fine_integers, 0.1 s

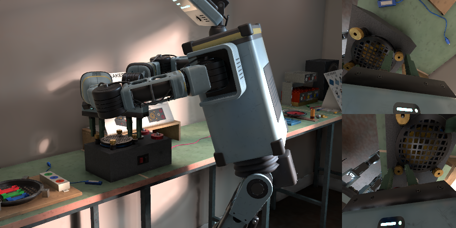R 372 108 154, -1 0 -100, 98 -22 -1, 32. L 514 148 153, 0 0 -100, 98 -19 0, 32. Base. Camera -241 1533 576, 30 -93 -22, -95 -31 0
37195,10768,15403,-24416,-19619,74,3175,51414,14766,15332,24223,19985,39,3178,0,0,0

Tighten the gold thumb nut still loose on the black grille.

37172,10802,15419,-24317,-19754,65,3175,51424,14782,15324,24109,20126,43,3178,-3,-18,-1
